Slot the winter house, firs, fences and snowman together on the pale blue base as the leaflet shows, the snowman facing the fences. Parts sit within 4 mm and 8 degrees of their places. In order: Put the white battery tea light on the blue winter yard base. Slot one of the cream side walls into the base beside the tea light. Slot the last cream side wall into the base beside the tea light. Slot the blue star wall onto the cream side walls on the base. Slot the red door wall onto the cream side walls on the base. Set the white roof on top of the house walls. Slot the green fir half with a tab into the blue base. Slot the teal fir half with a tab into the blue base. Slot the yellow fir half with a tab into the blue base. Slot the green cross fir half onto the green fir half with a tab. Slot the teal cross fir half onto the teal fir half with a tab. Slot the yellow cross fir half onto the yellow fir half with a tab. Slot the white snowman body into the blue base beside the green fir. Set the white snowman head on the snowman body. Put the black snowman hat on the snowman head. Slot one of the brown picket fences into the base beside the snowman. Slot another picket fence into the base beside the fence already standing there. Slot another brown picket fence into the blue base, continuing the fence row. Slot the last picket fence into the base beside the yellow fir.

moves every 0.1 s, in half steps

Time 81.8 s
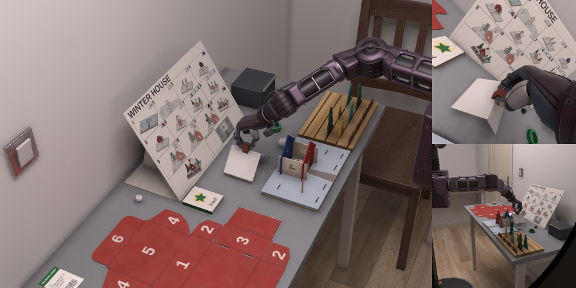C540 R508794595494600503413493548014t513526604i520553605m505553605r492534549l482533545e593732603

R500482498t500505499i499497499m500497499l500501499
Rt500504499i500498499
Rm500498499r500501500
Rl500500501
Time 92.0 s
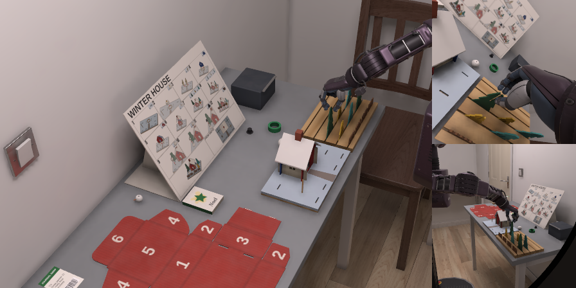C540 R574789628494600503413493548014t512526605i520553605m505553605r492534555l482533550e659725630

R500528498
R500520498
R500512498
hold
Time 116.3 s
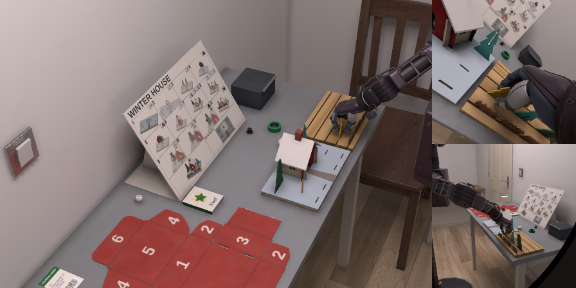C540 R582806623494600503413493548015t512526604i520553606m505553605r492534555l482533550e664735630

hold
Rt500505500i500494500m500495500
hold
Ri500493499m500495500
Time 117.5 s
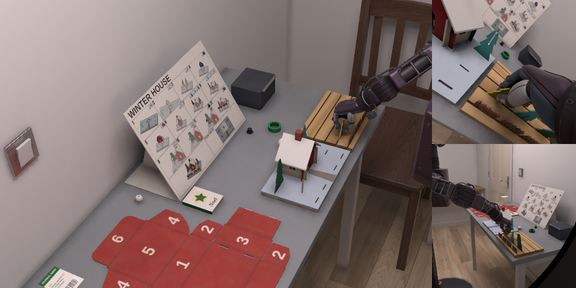C540 R582806623494600503413493548000t512533604i520544605m505545605r492534553l482533548e664735630

Rr500500498
R500498498r500500498l500500498
R500494498r500500498l500500498
R500484498
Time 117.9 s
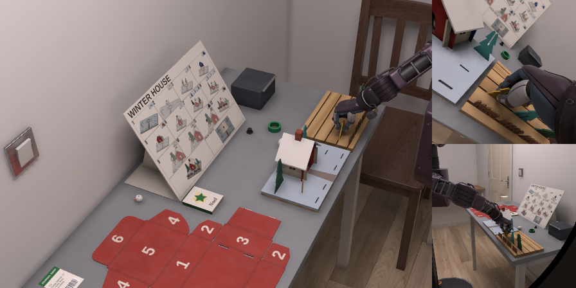C540 R582806623494600503413493548000t512533604i520544605m504545605r492534551l482534546e664735630

R498474498r500500498l500500498
R498472498
R498476498
R500482498r500501498l500501499
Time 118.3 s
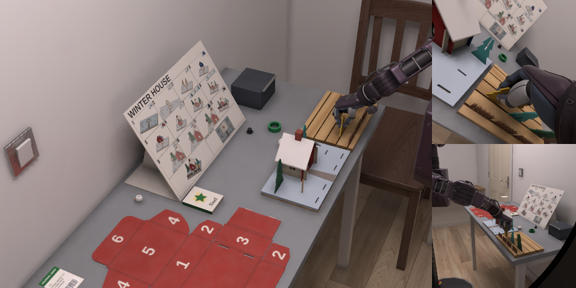C540 R582801623494600504413493548000t512533604i520544605m504545605r492534549l482534544e665733630

hold
hold
hold
R495494495
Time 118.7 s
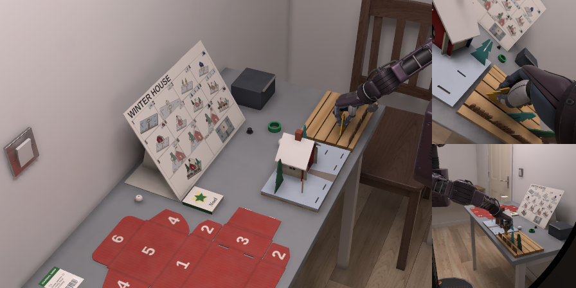C540 R582800623494600503413493548000t512533604i520544605m504545605r492535547l482535543e665732630

R492488489
R482484475500502500500t501510497r500501499l500501499
R472484461498502502500
R460484447498502502500
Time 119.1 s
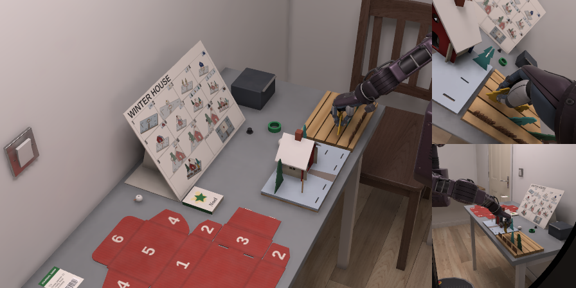C540 R579797619494600503413493549000t512533604i520544605m504545605r492536547l482535543e661732630

R454488438498504502500
R452494437e425500502
R458504445498502500500
R472514463
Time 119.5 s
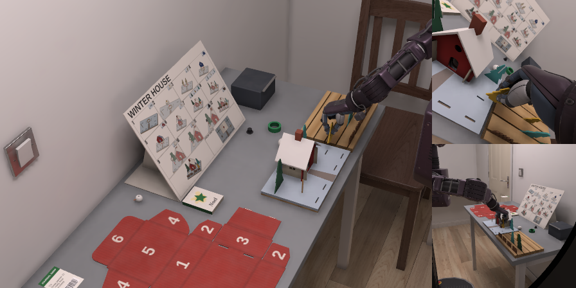C540 R570796607493600502414493551000t512533604i520544605m504545605r492536547l481536542e647732631

R485526479
R493526491
R499522496
R500512498
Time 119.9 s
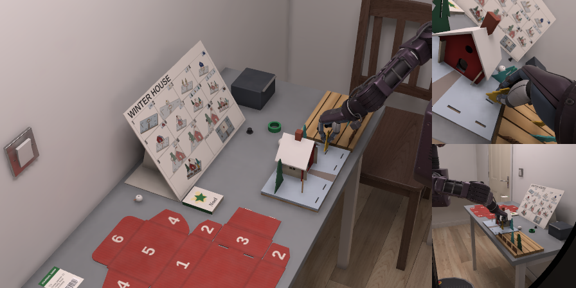C540 R568801605493600501414493551000t512533604i520544605m504545605r492536547l481536542e643736630

hold
hold
hold
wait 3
R498504498500502498500
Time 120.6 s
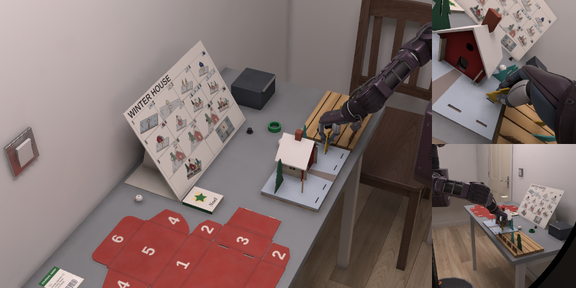C540 R568801605493600501414493551000t512533604i520544605m504545605r492536547l481536542e643737630

R496508497
R496508497498502498500
R498506498
R500506498
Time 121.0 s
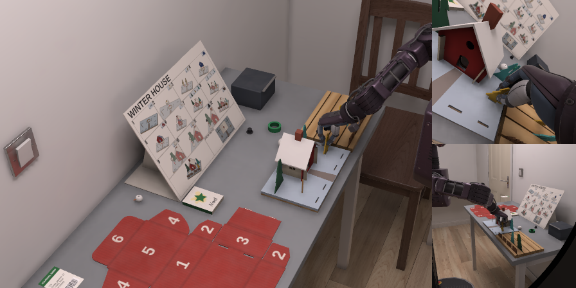C540 R568803605494600501415495552000t512533604i520544605m504545605r492536547l481536542e642737630

R500506498
R500506498
R500506498
R498506498
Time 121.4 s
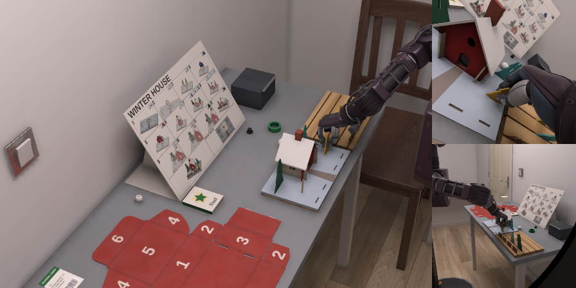C540 R568805605495600501415495552000t512533604i520544605m504545605r492536547l481536542e642738630

R498506498
R498504498
R500502498
hold
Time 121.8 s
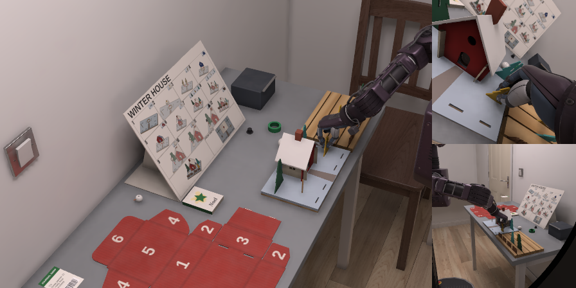C540 R568805605494600501415495552000t512533604i520544605m504545605r492536547l481536542e642739630

hold
Ri498493497
hold
hold
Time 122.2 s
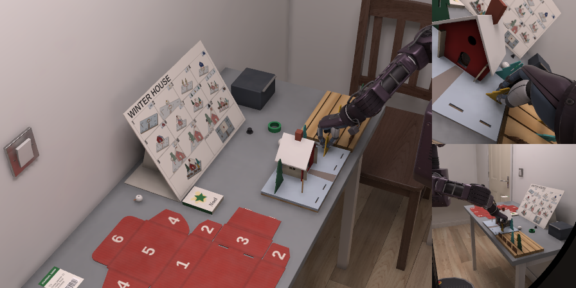C540 R568805605494600501415495552000t512533604i520543605m504544605r492536547l481536542e642739630

Rt501508497i498495498m500497498
Rt500503499i499498499m500499499
Rt500499500i500501500m500501500
Rt500497500i501503500m500503500
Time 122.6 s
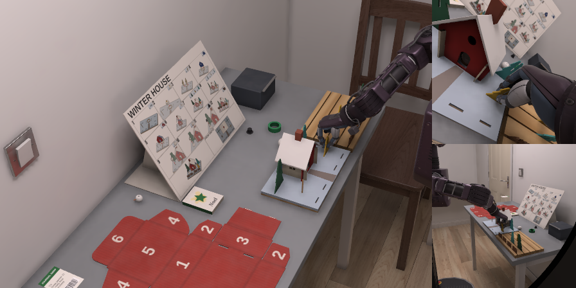C540 R568805605495600501415495552002t512531604i520545605m505546605r492536547l481536542e642739630

Rt500495500i501505500m500505500
Rt501494500i500508500m500506500r500500503l500499503
Rt501496500r500499503l501498504
Rr500498506l501498505
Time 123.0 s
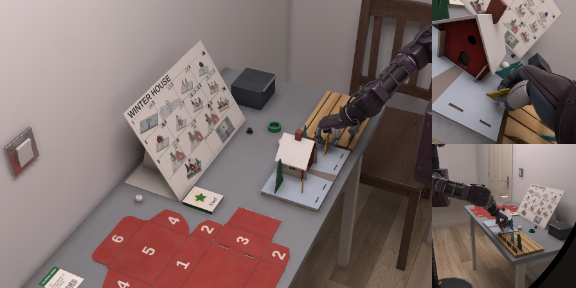C540 R568805605495600501415495552014t513526604i520552605m505552605r492535549l482534546e642739630

Rr500500504l500500503
R500492498r500500503l500500502
R500484498m501501500
R498468498r500500502l500500501
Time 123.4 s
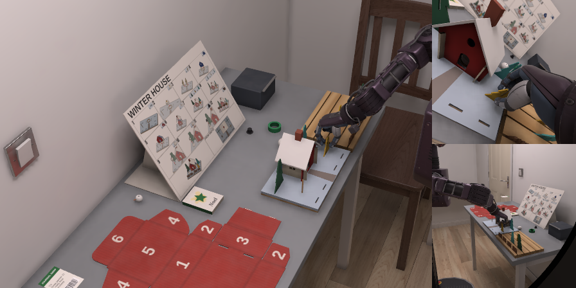C540 R568803605495600500415495552015t513526604i520553605m505552605r492534553l482534548e642738630

R498452498l500500501e502464502
R500438498
R500434498r500499501l501499501
R500444498
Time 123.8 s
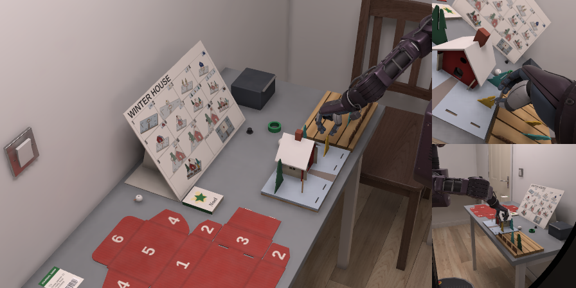C540 R568791605494600501415495552015t513525604i520553605m506553605r492534555l482533550e644731630

R500462498
R500482498
hold
hold
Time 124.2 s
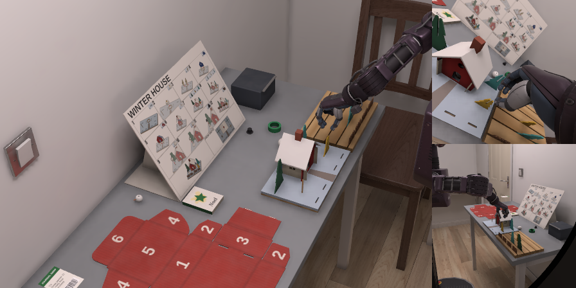C540 R568788605494600501415495552015t513525604i520553605m506553605r492534555l483533550e644728630

hold
hold
Rm500500501
Rt500497501i500504502m500498499
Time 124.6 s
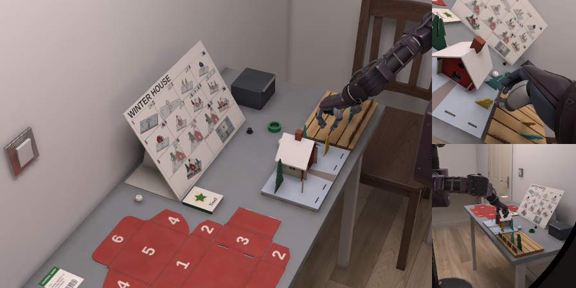C540 R568788605494600501415495552015t513525604i520553605m506553605r492534555l483533550e644728630

Rt499487502i498516503m499489490
Rt500475501i498527501m499483474
Rt500470498i495529497m499489466
Rt500476497i495520496m501497472
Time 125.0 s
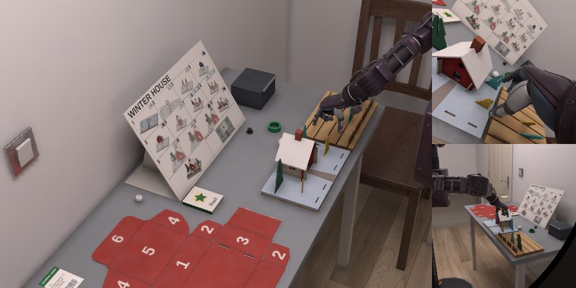C540 R568788605494600501415495552049t512498605i516583606m504537573r492534555l483533550e644728630

Ri495510497m501500484
Rm501499493
Rm500499497
Rt501507501i500496501
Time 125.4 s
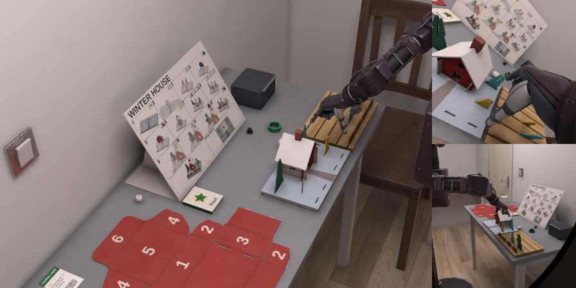C540 R568788605494600501415495552061t512490603i513589604m505536563r492534555l483533550e644728630

R503498505t501512501i500489501
R508496513t500515501i500489501
R517492529t500513500i500487500
R529490545t500513500i500487500e553488501
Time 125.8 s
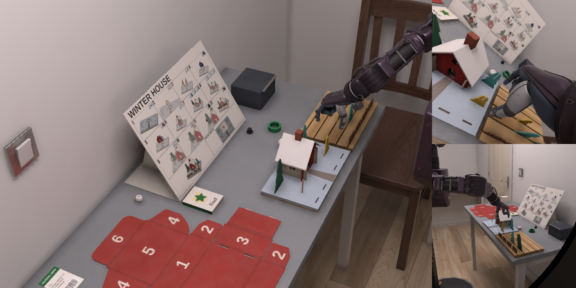C540 R570787609495600501415495552036t513507605i513573605m505537563r492534555l483533550e648728631

R540486563502502500500t500513500i500487500e575486500
R548484577t500512500i500488500e588488496
R553482586502502500500t500509500i500488500e591492491
R556482588502502500500t500508500i500489500e585494486
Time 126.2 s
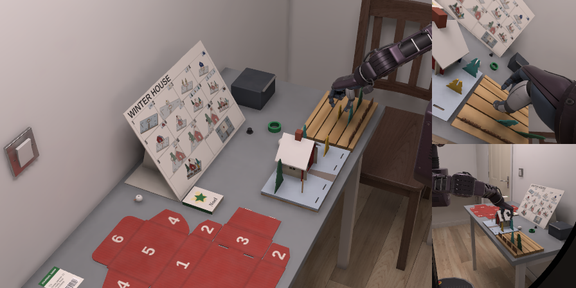C540 R580784626494600502415494553015t513520605i513558605m505536562r492534555l483533550e664725630

R556482590502504502500t500502500i500495500
R556484592t500504500i500497500
R556486592504502501500t500501500i500498500
R556486590504502501500t500506498i501493498m500500499r500500499l500500499
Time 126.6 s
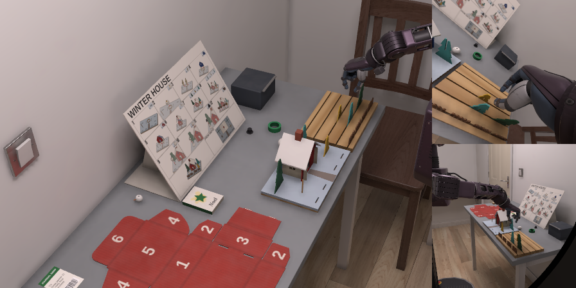C540 R592781644493600503416493554009t513524605i513553605m505536562r492534555l483533550e679725626

R551492581t500502499i500498499m500501500r499500500l499500500
R543500570502502500500t500506499i500495499m500500499r500500499l500500499
R528512549t500498501i500502501m500500501r500500501l500500501
R517522529t500503499i500497499m500500499r500500499l501500500
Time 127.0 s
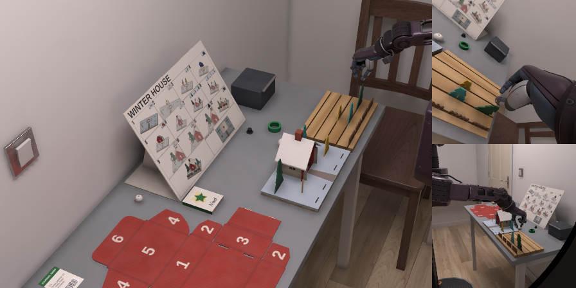C540 R600782658493600504417492555004t513527604i513550605m505537562r492534555l482533550e685727624

R508526511t500498501i500504501m500500501r500500501l500500501
R502524502i499503501
R498514498
hold
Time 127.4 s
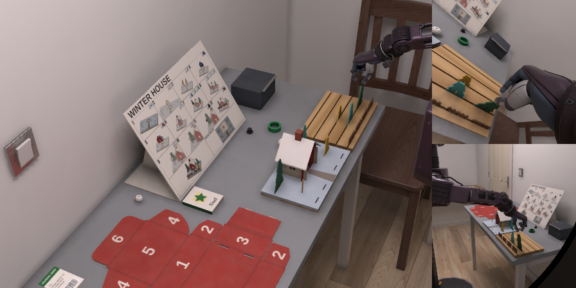C540 R601786659493600504417492555006t513526605i513552605m505537563r492534556l482533550e685728624

hold
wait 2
R503504496
R507510495
R509520493
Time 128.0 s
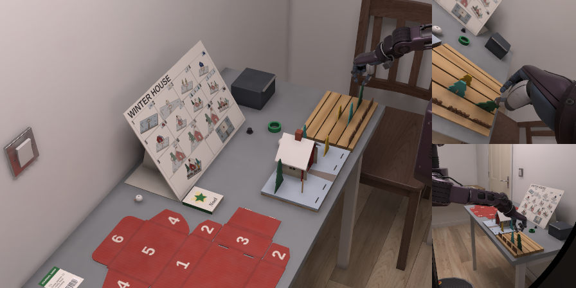C540 R601787658493600504417492555006t513526605i513552606m505537563r492534556l482533550e685728624

R507526493500502500500
R503530494
R501530496
R500522498
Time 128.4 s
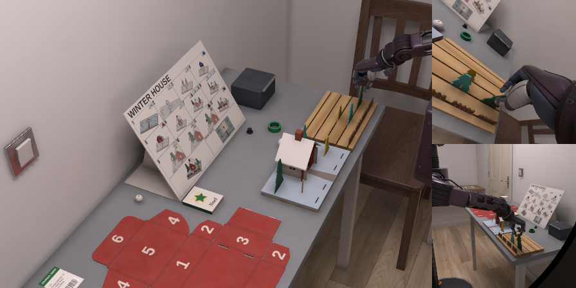C540 R602793658493600504417492556006t513526605i513552606m505537563r492534556l482533550e685730624

R500512500
hold
R498502498
hold
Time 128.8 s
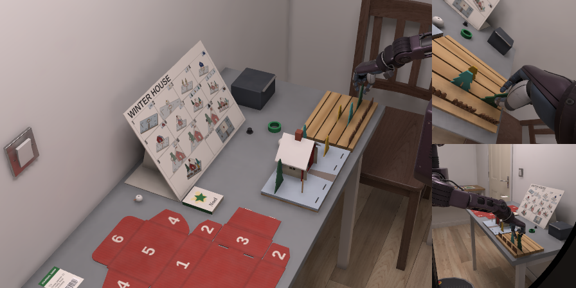C540 R602795658493600504417492556006t513526605i513552606m505537563r492534556l482533550e685731624

Rt500506500i501494500
hold
Rt500506500i501494500
Rt500506500i501494500
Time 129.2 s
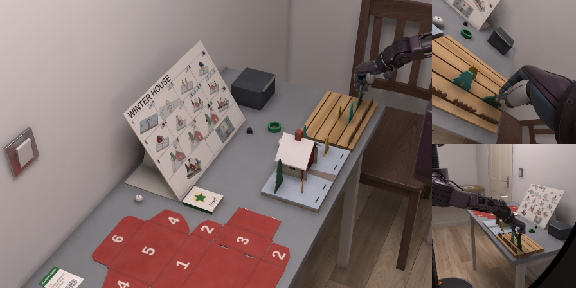C540 R602795658493600504417492556000t513531605i514547606m505537563r492534556l482533550e685731624

Rt500505500
Rt500503499m500500499
R500496498i500496498m500500498r500500498l500500499
R500492498m500500497l500500498
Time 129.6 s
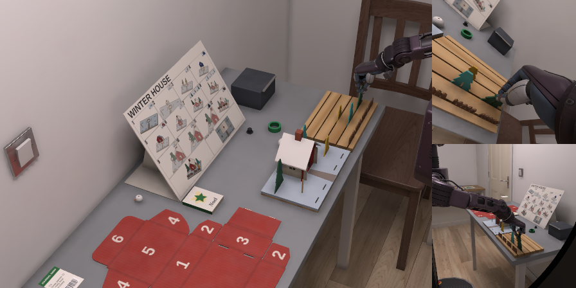C540 R602795658493600504417492556000t513532605i514545606m505537562r492534555l482533550e685731624

R498484498i500497499r500500498
R498476498r500501498
R498472498
R500474498
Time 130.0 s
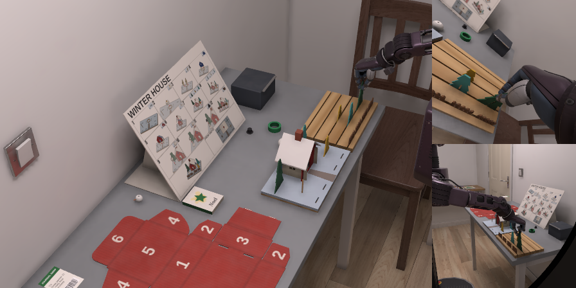C540 R602791658493600504417492556000t513532605i514545606m505537560r492534553l482533548e686730623

R500484498
Re498492498
hold
R498498498
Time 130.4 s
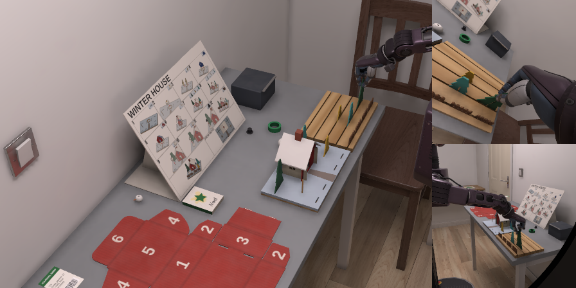C540 R602789658493600504417492556000t513532605i514545606m505537560r492535552l482533548e686728623

hold
hold
R498490498
R498480498
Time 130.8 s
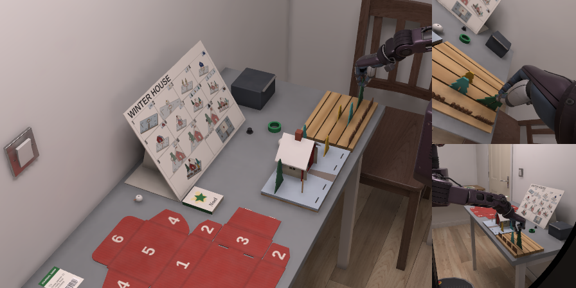C540 R602788658493600504417492556000t513532605i514545606m505537560r492535552l482533548e686728623

R500462498
R500446498
R495422493500496500500
R490410488500492500500
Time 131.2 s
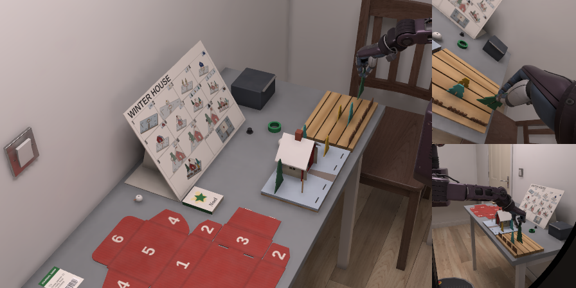C540 R602778658493600504417492555000t513532605i514545606m505537560r492535552l482533548e688726622

R480408474500484498500
R470418461500476498500
R458432446500470498500e479472507
R452448437500464500500e472470508
